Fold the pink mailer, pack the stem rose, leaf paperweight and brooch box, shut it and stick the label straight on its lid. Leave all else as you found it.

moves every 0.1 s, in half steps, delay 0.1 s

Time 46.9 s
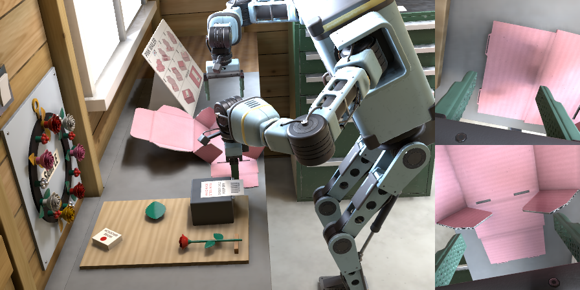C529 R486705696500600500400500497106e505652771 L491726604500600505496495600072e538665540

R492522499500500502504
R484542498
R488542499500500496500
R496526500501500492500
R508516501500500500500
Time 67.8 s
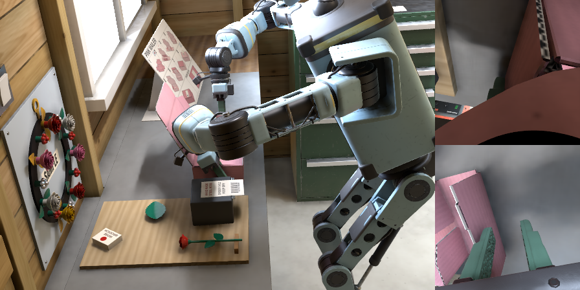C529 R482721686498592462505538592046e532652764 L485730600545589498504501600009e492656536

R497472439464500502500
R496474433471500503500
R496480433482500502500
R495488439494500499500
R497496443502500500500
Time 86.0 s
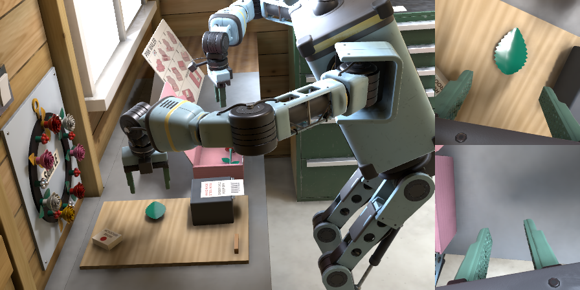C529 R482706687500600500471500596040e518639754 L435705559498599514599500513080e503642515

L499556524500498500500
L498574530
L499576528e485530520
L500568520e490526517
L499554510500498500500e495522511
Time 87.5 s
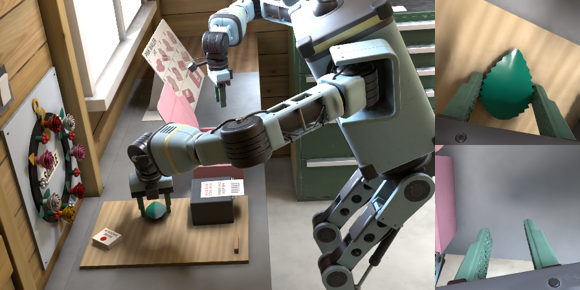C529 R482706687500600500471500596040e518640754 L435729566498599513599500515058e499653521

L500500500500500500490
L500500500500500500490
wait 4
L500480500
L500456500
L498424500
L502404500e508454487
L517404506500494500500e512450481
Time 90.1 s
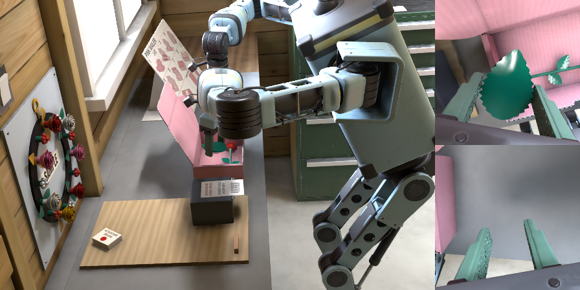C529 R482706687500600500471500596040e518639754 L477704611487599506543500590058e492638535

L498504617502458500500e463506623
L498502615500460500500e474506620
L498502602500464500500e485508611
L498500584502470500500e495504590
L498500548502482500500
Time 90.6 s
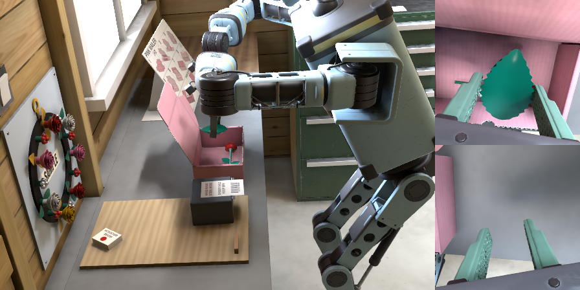C529 R482706687500600500471500596040e518639754 L476706641486599500508501600058e486640566

L500500514
hold
hold
hold
hold
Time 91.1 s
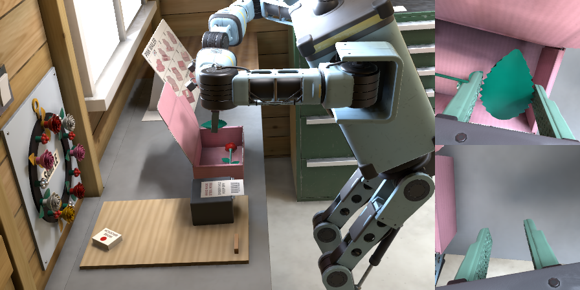C529 R482706687500600500471500596040e518639754 L476706644486599500503500600058e486640568

L498528500
L496558502
L496578503
L496580503
L500570502e501536510
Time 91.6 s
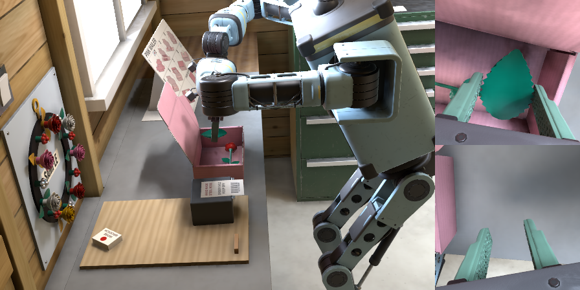C529 R482706687500600500471500596040e518639754 L475719645486599500503500600058e486649570

L500554500e501524508
L498538500
L500526500500498500500
L502514500
L500504500500500500513
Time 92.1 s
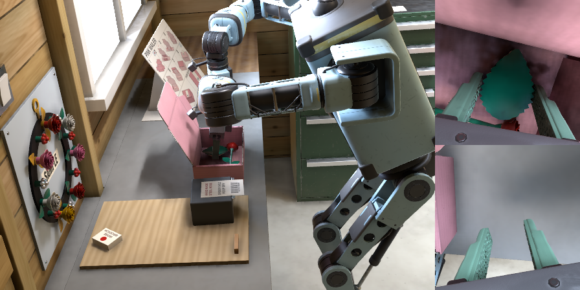C529 R482706687500600500471500596040e518639754 L475731645486599500502500600058e486654571

hold
hold
hold
hold
hold
L500476500
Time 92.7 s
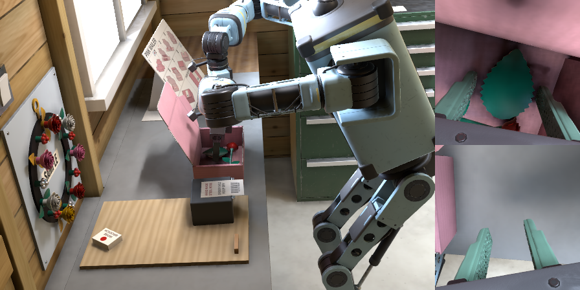C529 R482706687500600500471500596040e518640754 L475731645486599500503500600071e486654571

L500448500
L500420500
L501406494e496442483
L499414472500504502500e498442464
L502434446500508504500e501456438
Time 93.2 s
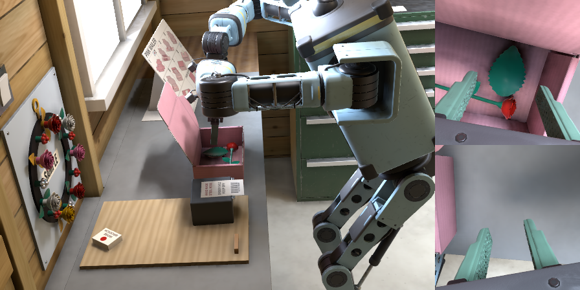C529 R482706687500600500471500596040e518640754 L475711643485599501504500600071e485643566

L502464414502510504500e507472406
L503486390502512504500e516484385
L502494381500514504500e527490378
L504496382500516504500e536494379
L504498380499514506500e549494379
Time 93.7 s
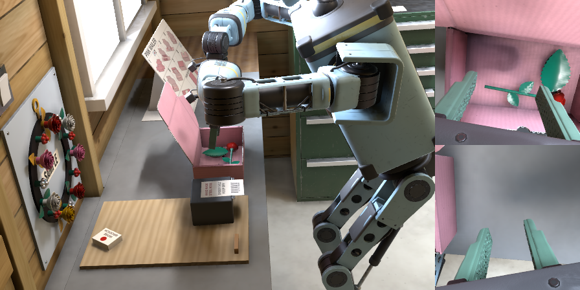C529 R482706687500600500471500596040e518640754 L476706615481598504516499599071e491638537

L502498379499514506500e561498380
L496496383501514506500e572498386
L490500382500514504500e579506393
L481498385500514504500e586506401
L471498388501516506500e589504416
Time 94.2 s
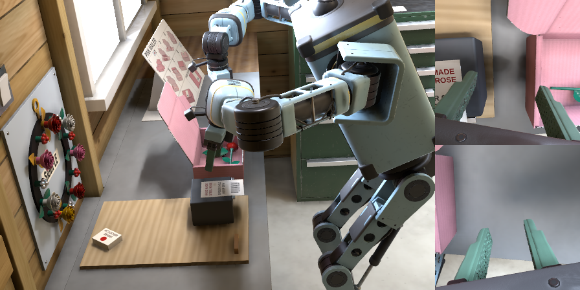C529 R482706687500600500471500596040e518639754 L474705582477597507529500596071e511638506

L454502398501516506500
L434500414501514506500
L414500429502514504500
L398500440502514504500
L392500443501514506500e482500512
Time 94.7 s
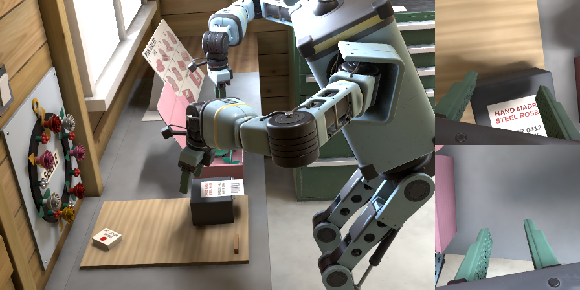C529 R482706687500600500471500596040e518639754 L455705560474596513542499591071e522640497

L392500443501516506500e476500517
L392500443501516506500e467504524
L394500445503514506500e460506531
L394498447503514506500e455512539
L395498447501514506500e452518547
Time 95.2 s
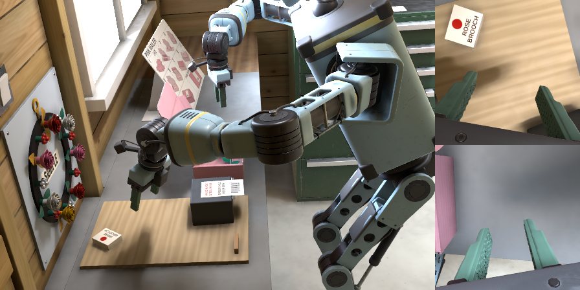C529 R482706687500600500471500596040e518639754 L426705544471594520555499584071e513642505

L409504453499512506500e447520552
L422500461501510506500e449514554
L450498476502508504500e467510540
L481500492
hold
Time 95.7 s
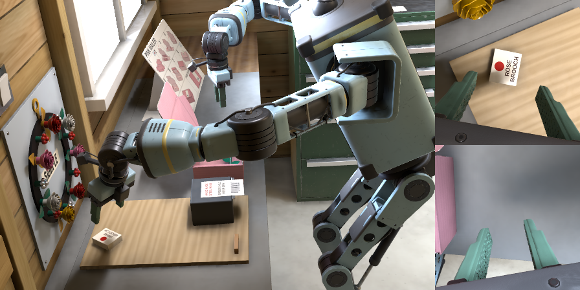C529 R482706687500600500471500596040e518639754 L410705536471593524562500579071e503645516

hold
L493528507498496500500
L486556512
L484574516500496500500
L482574514500494500500
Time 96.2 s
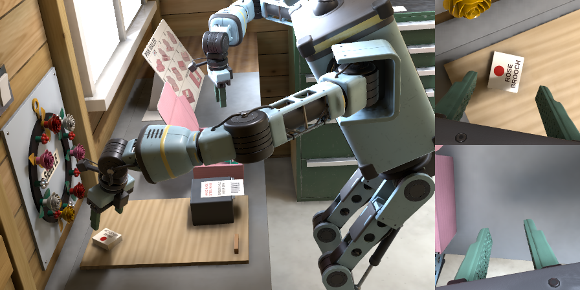C529 R482706687500600500471500596040e518639754 L408715538470593522560500580071e500650520

L489566509500496500500
L496552503
L500538500
L500530502
L500516500
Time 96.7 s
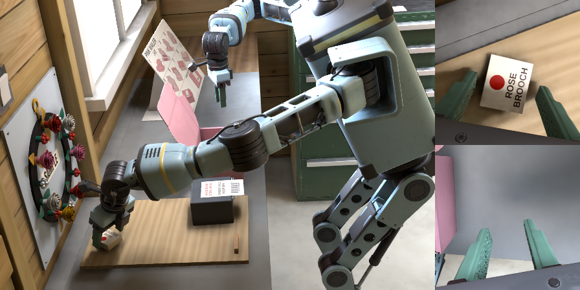C529 R482706687500600500471500596040e518639754 L406728539470593522558500581071e498658525

hold
hold
hold
L500500500500500500460
L500500500500500500460
L500500500500500500460
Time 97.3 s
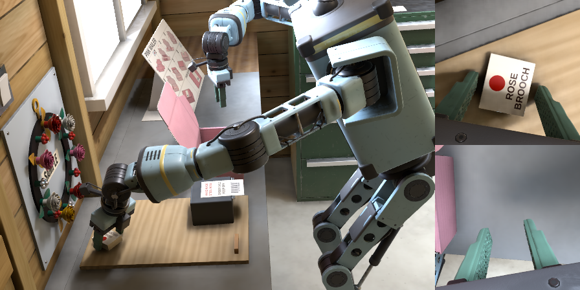C529 R482706687500600500471500596040e518639754 L406729539469593522558500581054e498658525

L500500500500500500460
L500500500500500500490
L500500500500500500490
L500500500500500500490
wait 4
L500478500
L500452500
L500420500e505452478
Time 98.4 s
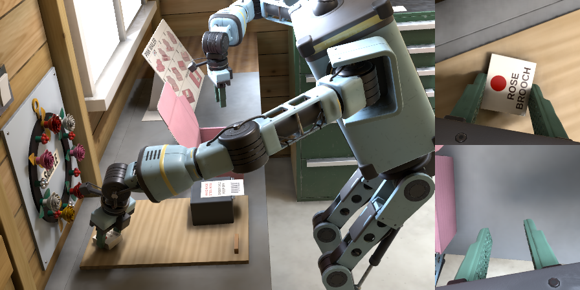C529 R482706687500600500471500596040e518639754 L406726539469593522558500581049e498656524

L504404502e509442475
L523408511500496500500e525444457
L548432522500492498500e539456444
L569462530502490498500e548466439
L584488536502488500500e551478440
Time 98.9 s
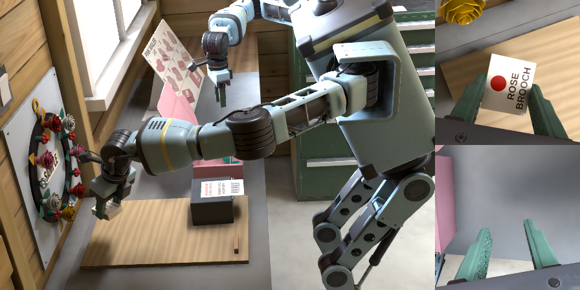C529 R482706687500600500471500596040e518639754 L413705542468593520555501584049e506643511

L596498542500486500500e555482444
L605502549500486498500e556486450
L611500551502484498500e551490458
L613502552502484498500e546496465
L613502552500484498500e540498470
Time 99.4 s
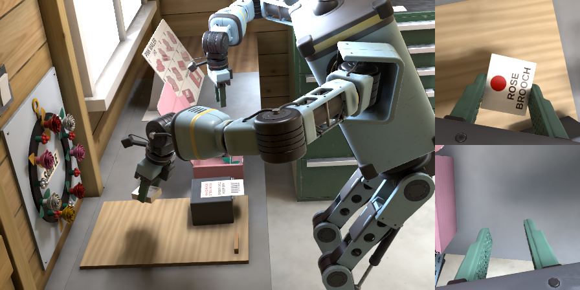C529 R482706687500600500471500596040e518639754 L440704554466593516542500591049e521640498

L613500552500482498500e528498481
L610504555500482498500e515502490
L599498562502484500500
L582504576500484498500
L557500595500484498500
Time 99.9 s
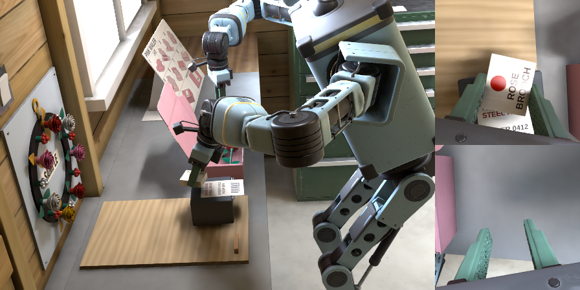C529 R482706687500600500471500596040e518640754 L468704569463592510527500596049e522640497

L535502609500482498500e404492583
L520504617500482498500e397490601
L506504618500484500500e404496615
L492506618500484500500e415504625
L481508611502484500500e433510621
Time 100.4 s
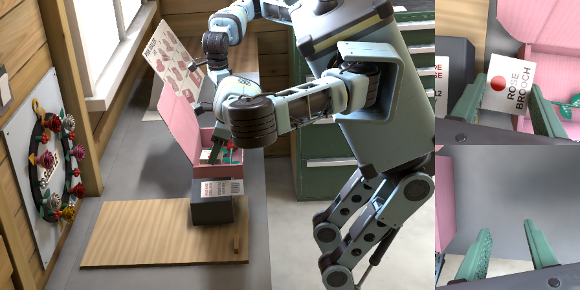C529 R482706687500600500471500596040e518639754 L475705600463593504512501599049e496639525

L478508598502486500500e451510607
L484504571502490500500
L494502532
L499498506
hold
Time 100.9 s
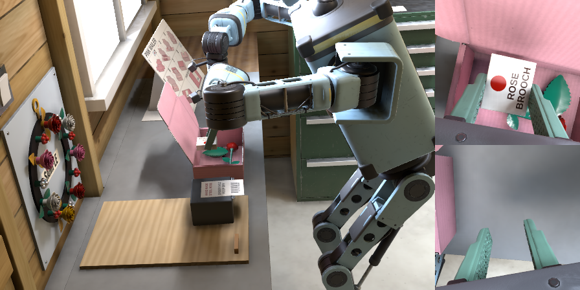C529 R482706687500600500471500596040e518639754 L471706618462593501503500600049e489640542

hold
hold
L498528500
L498556498
L498576498500502500500
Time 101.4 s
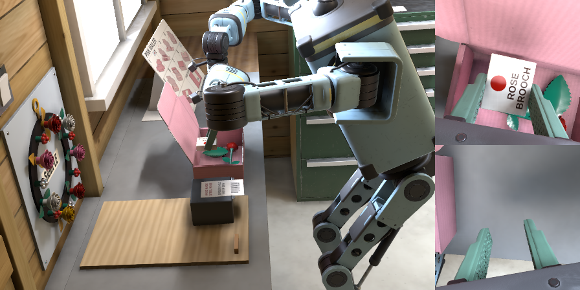C529 R482706687500600500471500596040e518640754 L471710618463593501503500600049e489644542

L498580500e499542508
L500572500e501538510
L502554500e501530508
L502540500
L500528500
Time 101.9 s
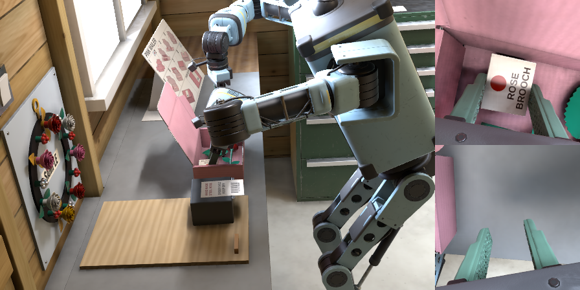C529 R482706687500600500471500596040e518640754 L471728618463593501503500600049e489654544

L498512500
L500504500500500500513
hold
hold
hold
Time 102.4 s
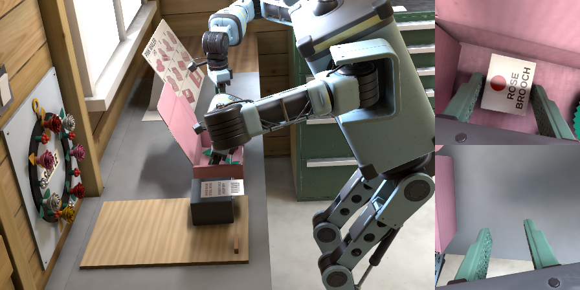C529 R482706687500600500471500596040e518639754 L471731618462593501504500600062e489655544

hold
hold
R500494500e500506500 L500494500e505510495
R498478500e504514500 L498478500500500502500e518530486
R498460502502500502500e510510499 L494458501e530534481
R498446502e514500498 L494444501500500504500e538524484
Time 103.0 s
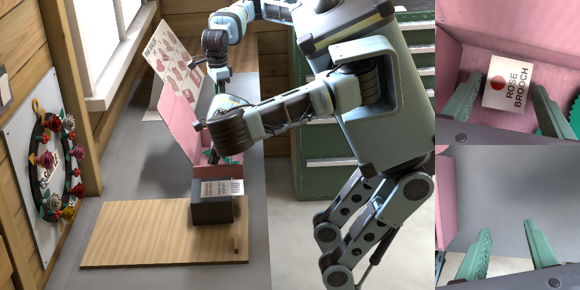C529 R481701687499600500471500596040e519641754 L470726618462592501504500600062e493659541

R500440500500500502500e515492494 L496438500e541516491
R500450500e515484492 L498448500e539502497
R500456500e515480490 L498456500500500502500e538494501
R500460500e518478488 L500462500e540492503
R502462500e520482486 L502462500e546498505
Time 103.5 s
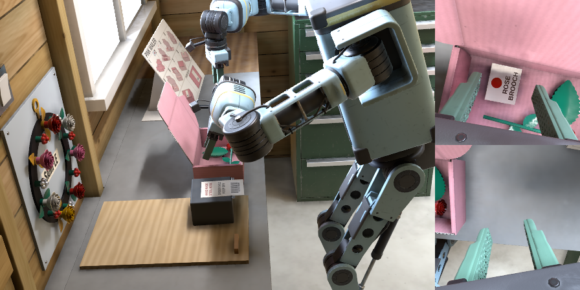C529 R481687687498600500471500596040e524637752 L470711618460592501504500600062e503659541

R502474500e522490483 L504474500500500498500e551504510
R504492498500500496500e522502481 L506494501500500496500e555514513
R502508500e512516485 L506508501500500496500e541526511
R502512500e503518494 L504512500e517522506
hold
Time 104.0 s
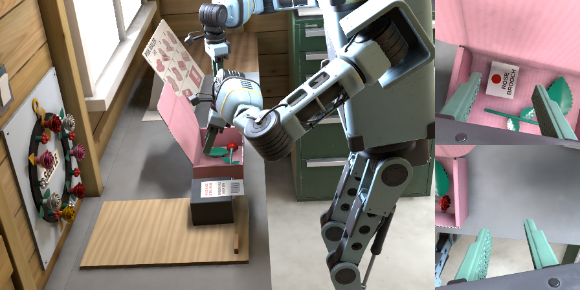C529 R482686687501600500471500596040e528638748 L471711618464593501504500600062e514664543

hold
hold
L503484474495516489482
R498500500500496500500 L507468444493534477500
R488506501498480496500 L509462421490546469500
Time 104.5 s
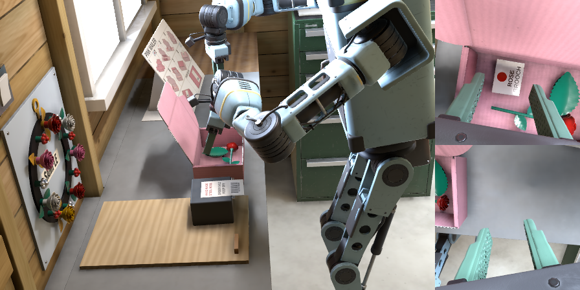C529 R482685687500600500470500595040e528638749 L472706612471596503516502599044e514660538

R480514502497462494500 L511464409488554462500
R473520505495446491500 L505466406488562462500
R469522508495436489500 L495466409490566467500
R465524508493434489500 L482468413493568473500
R463522504489434491504 L469470422500568480500
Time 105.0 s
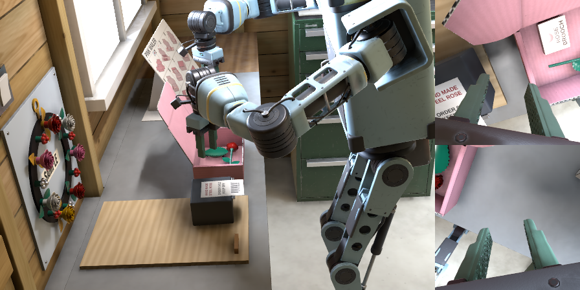C529 R474690688510600498429508570040e524639744 L471698588503600501567497574044e514648524

R458516499479440491500 L464474433510564485500
R450510494469448490500 L466476448520554488500
R445502487459456489500 L468482478535530494500
R444498483453462488500 L471490503551508496500
R450496484457470491500 L478494516553496498500
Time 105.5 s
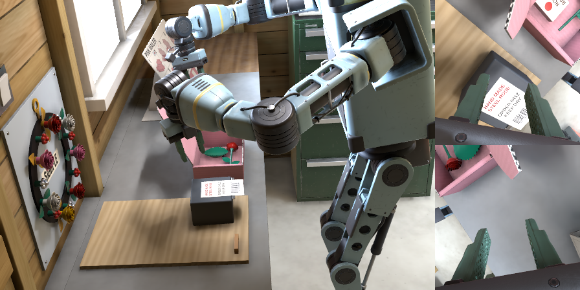C529 R461693686525593475408531524044e517641733 L463692579515596525588476540044e517645519

R457496487463476494500 L482494516548492500500
R469496490472482495500 L486494514536492500500
R484500496486490498500 L493498507518496500500
R496500500
hold
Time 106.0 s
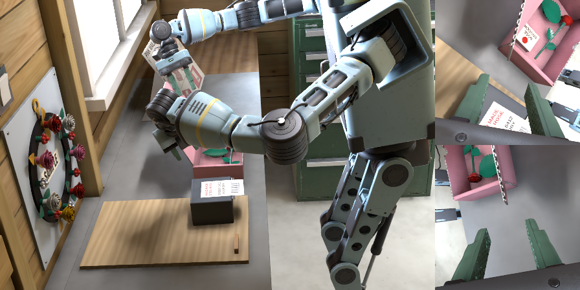C529 R454692684533585460408538504044e511641722 L460692581513586550586465537044e520649517

hold
hold
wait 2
L502500500
hold
hold
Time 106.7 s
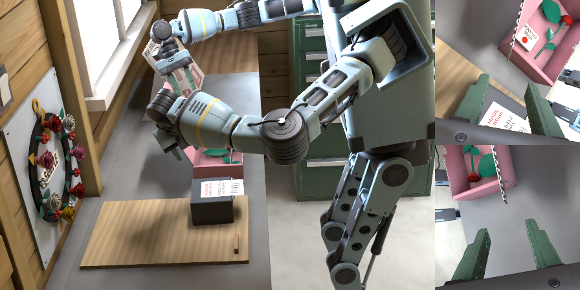C529 R454692684533586460408538504044e512641722 L460692581513586549586466537044e520649517

hold
R500504486500500498496 L494506513502502496496
R499510472500500496500 L491514527503506494500
R501516462501500494500 L488520537503506494500
R501514460501502494500 L486520537502506496500
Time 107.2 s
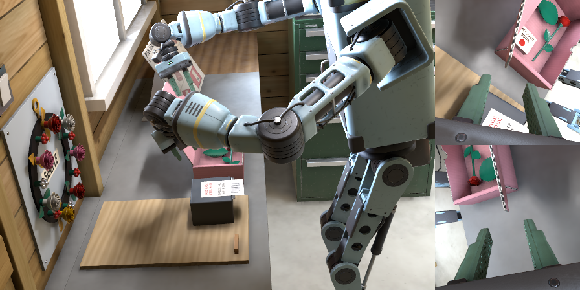C529 R454694679535585461409540505040e510642718 L458694586518585550586462533040e517651522

R501512462500502496500 L488518535502506496500e477500538
R500512468500500496500 L490514531500506496500e480498534
R500508480 L494508519e487500521
hold
hold
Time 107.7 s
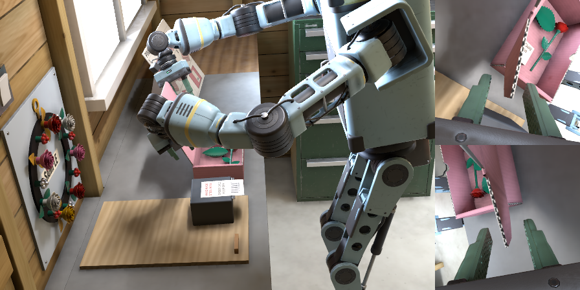C529 R455697672538584461410543505040e509643712 L456698592522584550586459530040e513651529

hold
R500500500500500500460 L500500500500500500460
hold
hold
hold
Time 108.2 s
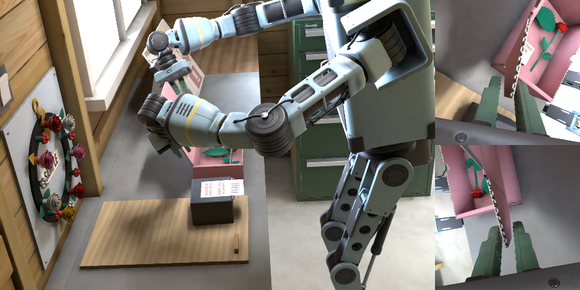C529 R455697672538584461410543505003e509643712 L456698592522584550586459530004e513651529

hold
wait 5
R500498502
L500498502
hold
R502498500
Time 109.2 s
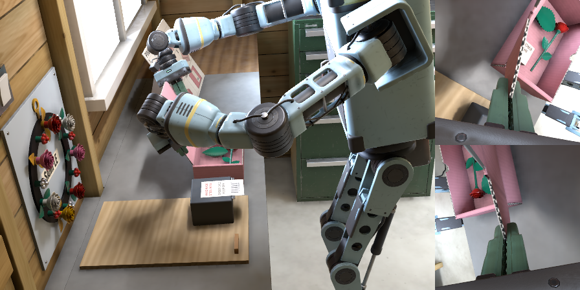C529 R454696673537584461410543505002e509643712 L456697592522584550586459530002e513651529

hold
R502498500500502500500
R508496499506514503500e512502538 L506498501498490504500
R516494498511526507500e524506567 L514496502493480509500
R522490499513530510500e530508572 L520494504491476511500
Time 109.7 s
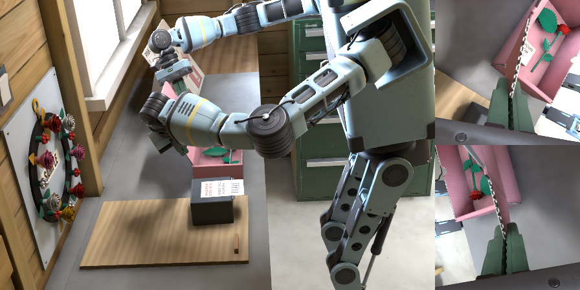C529 R456696672531587461409539516002e512643720 L457697593515586549585463537002e515651526

R527490497515536510500e532506568 L521494507490472513500
R529492493517546512500 L523496507488466515500
R533490490518552514500 L525494509488460517500
R536492486518556514500 L529496511488456519500
R536496484516558516500 L529498513490456519500
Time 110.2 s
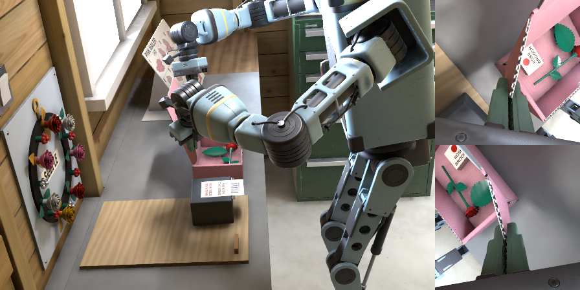C529 R464693670502595468421522558002e521644738 L464696595486591539571482568002e523651516

R534498482514560516500 L526502515492456519500
R530500481512560516500 L524502517494454517500
R529504479510560515500 L522504517496454518500
R527504477508562515500 L520504518498454518500
R523506475506562517500 L518506518498452518500
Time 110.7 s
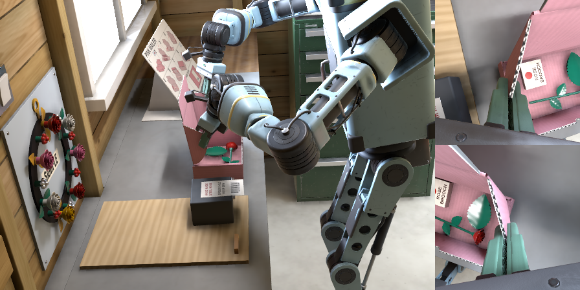C529 R472693665472595486463504593002e524647740 L470697599457588521538497592002e525657517

R519508474504562517500 L516506518500452518500
R517508474500560516500e481524457 L514508518504452519500e493536543
R518512480499552522500 L514510516505460525500
R523520489500528534500 L519518506506478537500
R530528498503508547500 L524524501504494547500
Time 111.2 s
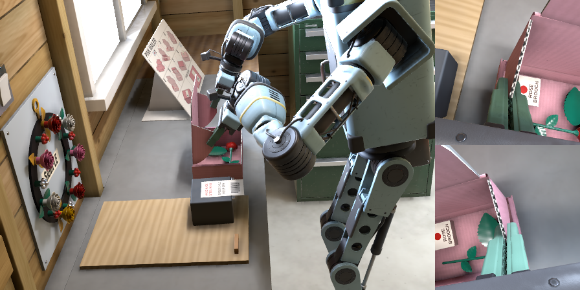C529 R477696659449586504509501600002e522654732 L475700603433574502502500600002e525668527

R532532500504502551500 L527528497504500553500
R530536500504502553500e528544499 L525532497506500553500e548536488
R522538501504502551500 L518532498506500551500
R518534502505502545500 L514528500505500545500
R512530503504502535500 L510524499504500537500
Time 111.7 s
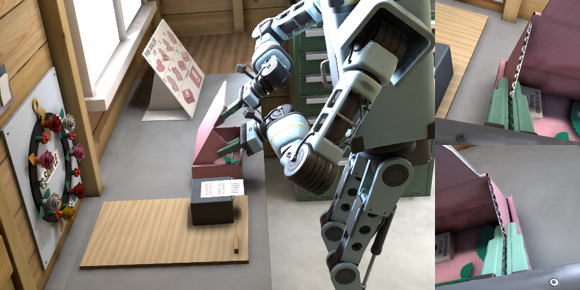C529 R485705658416553505508503600002e530666732 L480708603407536503503499600002e537678525

R508522503503502525500 L508518501503500525500
R502512502503502512500 L504508500503500512500
R498506502502502504514
hold
R498502502 L500500500502502500500
